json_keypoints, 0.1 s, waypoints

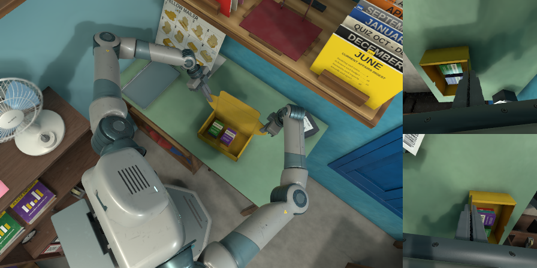R 665 105 173, -14 22 -97, -93 -38 5, 2. L 539 382 163, 20 -49 -85, 90 44 -4, 2. Base. Camera 166 -136 1369, 18 30 -94, 86 -52 0
{"right": {"points": [682.2, 78.8, 288.8, 675.7, 109.6, 172.5, 655.3, 101.3, 173.5]}, "left": {"points": [515.5, 441.2, 265.3, 549.1, 387.2, 162.9, 529.2, 377.5, 163.9]}, "base": [0.0, 0.0, 0.000]}

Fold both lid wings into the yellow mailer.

{"right": {"points": [647.4, 69.0, 288.7, 656.3, 101.2, 173.0, 636.3, 100.2, 173.0]}, "left": {"points": [477.1, 415.0, 265.2, 530.0, 378.3, 163.5, 516.0, 363.9, 163.4]}}
